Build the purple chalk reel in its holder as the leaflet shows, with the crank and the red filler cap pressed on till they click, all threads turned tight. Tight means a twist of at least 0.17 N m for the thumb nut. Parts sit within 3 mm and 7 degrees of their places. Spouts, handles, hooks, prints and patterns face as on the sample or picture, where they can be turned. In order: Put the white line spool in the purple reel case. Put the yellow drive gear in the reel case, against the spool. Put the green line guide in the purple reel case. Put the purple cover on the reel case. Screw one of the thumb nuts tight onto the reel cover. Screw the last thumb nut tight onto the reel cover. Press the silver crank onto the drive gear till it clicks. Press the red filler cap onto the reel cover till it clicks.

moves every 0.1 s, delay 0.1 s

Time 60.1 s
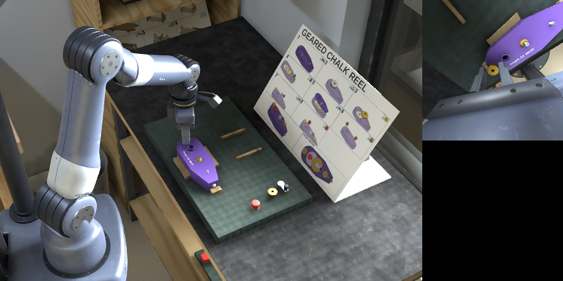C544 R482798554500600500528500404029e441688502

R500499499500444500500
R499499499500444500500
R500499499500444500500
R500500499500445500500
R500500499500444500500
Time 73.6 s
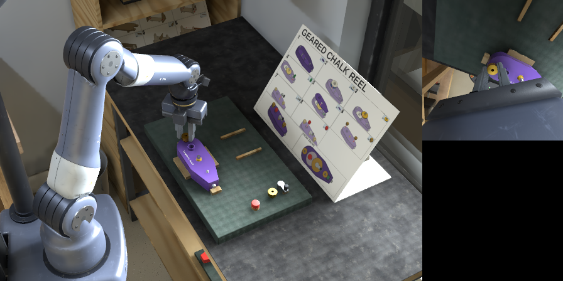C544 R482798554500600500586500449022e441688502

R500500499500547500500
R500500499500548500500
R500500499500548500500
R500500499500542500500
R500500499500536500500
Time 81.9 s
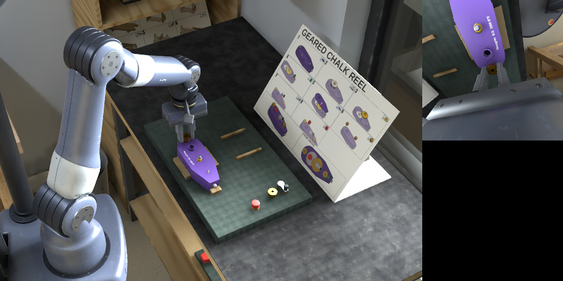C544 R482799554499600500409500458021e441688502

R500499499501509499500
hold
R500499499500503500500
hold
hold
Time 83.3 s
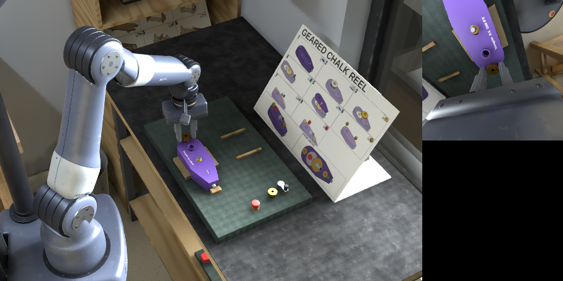C544 R482798554500600500406500467029e441688502

R500500499
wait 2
R500494499
R502488497500499500500
R511487490501495499500
R522489483501488499500
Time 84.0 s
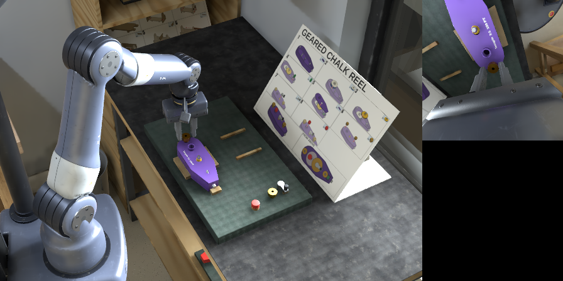C544 R483795553500600500406500466029e440687500

R529492478500476500500
R533494475499466500509
R534496474499461500500
R534497474500459499500
R533499474500458499500
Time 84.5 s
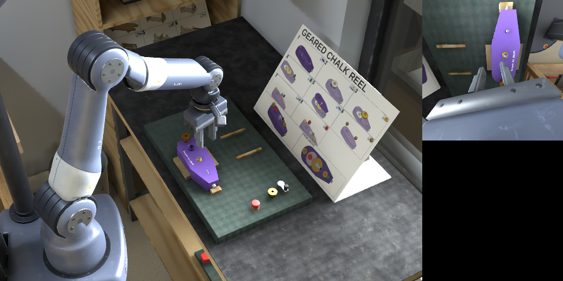C544 R500792541500600500438500422038e446688495

R533499474500458499500
R534501474500458499500
R534502474499458499500
R533502474499458499500
R533503474499458499500
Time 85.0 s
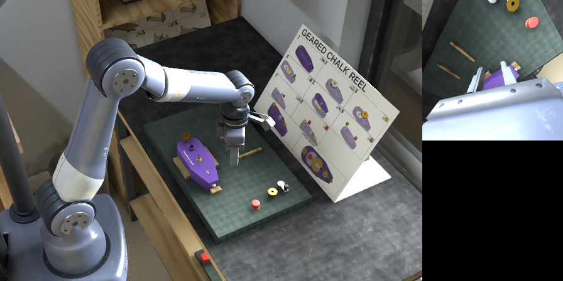C544 R518792527500600500511500401038e456691492

R533505475500459499500
R533507475500459500500
R531511476499462500500
R528514478499467499500
R519515485500479499500
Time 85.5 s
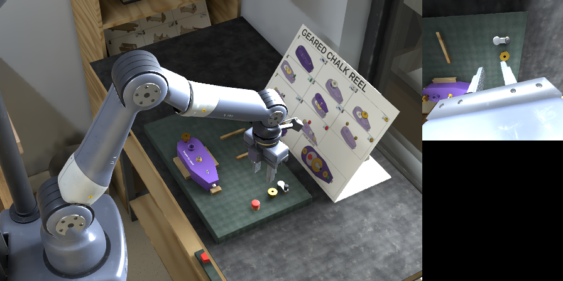C544 R536797514499600500575501434038e468697489

R509514492500490499500
R502509497
hold
hold
hold
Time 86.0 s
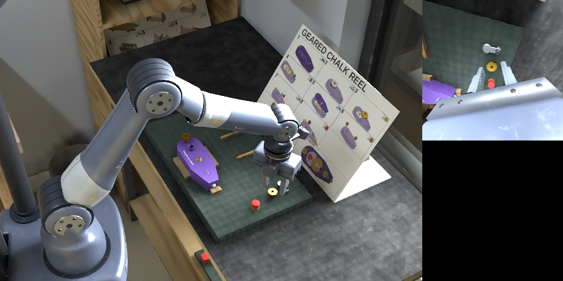C544 R540802510500600500584500446038e471699489

hold
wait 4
R498505500
R498510500
R498512500
R499509500500500500473
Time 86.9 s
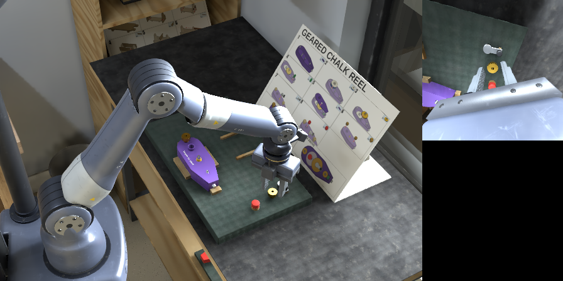C544 R539805511500600500584500446038e472700489

R499505499
hold
hold
hold
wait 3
R499493500
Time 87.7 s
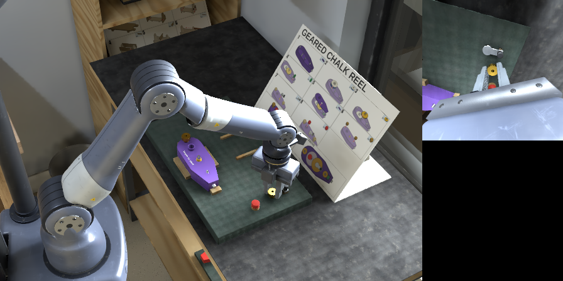C544 R539807511500600500584500446021e473701490

R498486500500499500500
R494480501500493500500
R489478502500486500500
R484479504500475500500
R480482505500465500500
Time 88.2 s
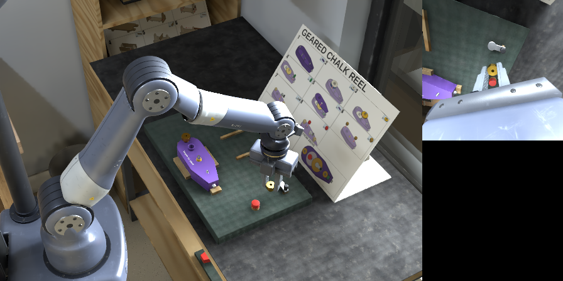C544 R537800511500600500589500455021e468697489

R478485506500459500500
R476488506500458500500
R475490506500457500500
R474492507500457500500
R474494507500458500500
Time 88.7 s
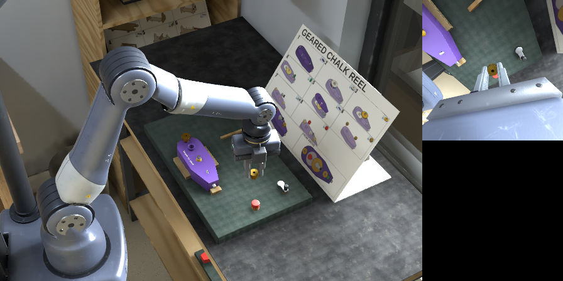C544 R524792515500600500594500534021e456690488

R475495507500458500500
R475496506500458500500
R474497506500458500500
R473497507500458500500
R474498507500458500500
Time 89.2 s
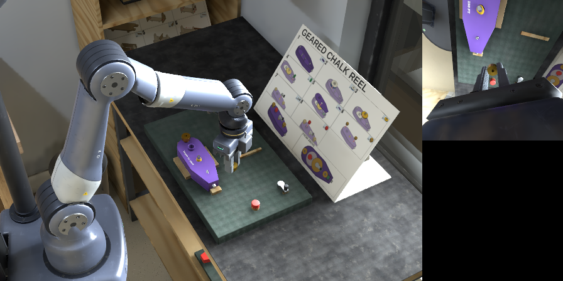C544 R510790520500600500542500591021e446686487

R474500507500458500500
R475502506500460500500
R478503505500469500500
R483503504501479500500
R490502502501489500500
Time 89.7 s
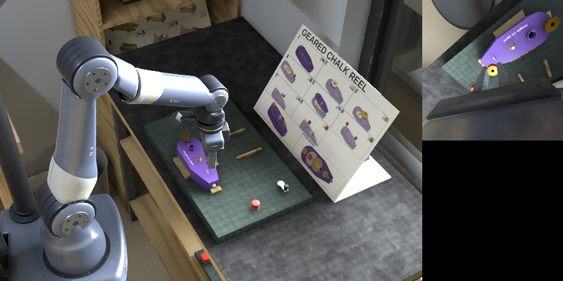C544 R497791523500600500475500597021e439684486

hold
hold
hold
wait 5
R501501499
R502503499
